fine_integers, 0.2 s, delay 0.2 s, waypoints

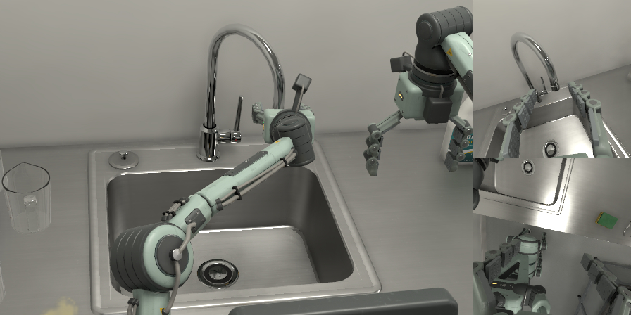R 508 -212 1246, 0 0 -100, 0 -100 0, 116. L 804 -75 1172, 93 -12 -35, -13 -99 0, 67. Camera -403 255 1959, 79 -17 -59, -16 -98 6
50845,-21203,124581,31412,-12,42,11599,80369,-7488,117239,25181,-1694,17426,6736

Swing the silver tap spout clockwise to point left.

50833,-21227,124589,31419,-12,30,11600,82639,-8475,116639,24731,-1750,17913,6749
